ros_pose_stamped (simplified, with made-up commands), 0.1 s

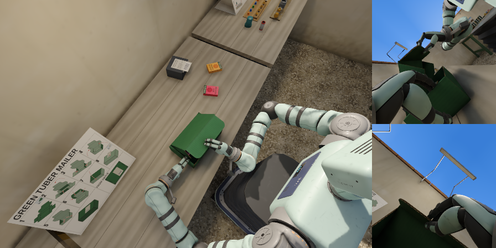R 424 95 191, 91 33 -24, 25 2 97, 0, tips 13 34 104, 19 44 105, 5 47 105. L 451 224 69, 7 -55 -83, -9 82 -56, 61, tips 13 -2 104, 18 -76 105, 4 -76 106. Base. Camera 309 301 937, 30 -26 -92, -72 -69 -4
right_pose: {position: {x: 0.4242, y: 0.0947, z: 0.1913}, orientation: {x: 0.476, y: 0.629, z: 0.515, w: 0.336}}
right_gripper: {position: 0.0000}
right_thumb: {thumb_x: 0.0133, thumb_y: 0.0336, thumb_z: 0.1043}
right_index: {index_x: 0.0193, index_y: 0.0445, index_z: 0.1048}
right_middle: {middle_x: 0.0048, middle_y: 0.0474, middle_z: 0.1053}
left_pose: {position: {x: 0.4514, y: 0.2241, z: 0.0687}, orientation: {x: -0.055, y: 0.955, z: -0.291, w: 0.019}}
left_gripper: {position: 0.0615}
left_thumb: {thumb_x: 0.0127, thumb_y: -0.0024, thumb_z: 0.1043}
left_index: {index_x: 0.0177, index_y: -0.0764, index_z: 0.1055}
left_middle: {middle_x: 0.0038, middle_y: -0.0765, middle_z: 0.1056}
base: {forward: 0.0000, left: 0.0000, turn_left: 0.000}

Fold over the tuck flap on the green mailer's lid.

right_pose: {position: {x: 0.4134, y: 0.0950, z: 0.1782}, orientation: {x: 0.487, y: 0.639, z: 0.501, w: 0.321}}
right_thumb: {thumb_x: 0.0141, thumb_y: 0.0515, thumb_z: 0.0971}
right_index: {index_x: 0.0165, index_y: 0.0337, index_z: 0.1007}
right_middle: {middle_x: 0.0039, middle_y: 0.0361, middle_z: 0.1003}
left_pose: {position: {x: 0.4514, y: 0.2244, z: 0.0638}, orientation: {x: -0.054, y: 0.957, z: -0.284, w: 0.017}}
left_gripper: {position: 0.0467}
left_thumb: {thumb_x: 0.0127, thumb_y: -0.0021, thumb_z: 0.1044}
left_index: {index_x: 0.0177, index_y: -0.0697, index_z: 0.1060}
left_middle: {middle_x: 0.0037, middle_y: -0.0715, middle_z: 0.1055}
base: {forward: 0.0000, left: 0.0002, turn_left: 0.000}
